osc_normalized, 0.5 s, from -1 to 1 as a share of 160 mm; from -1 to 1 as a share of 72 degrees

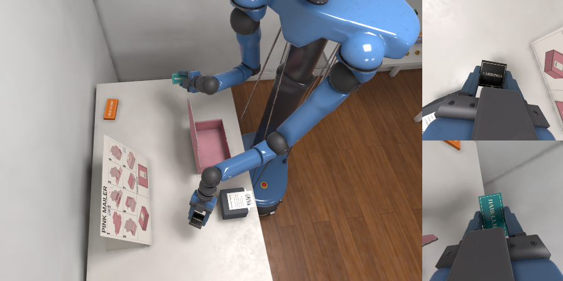R 226 -416 1030, -14 -83 -54, -42 -44 79, 50. L 680 52 915, 49 13 -86, 26 -97 0, 53. Base. Camera 967 260 2180, -42 -27 -87, -62 79 5

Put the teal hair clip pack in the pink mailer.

[-0.062, 0.607, -0.547, 0.214, -0.219, 0.022, 0.03, 0.000, 0.000, 0.000, 0.000, 0.000, 0.000, -0.03, 0.000, 0.000, 0.000]
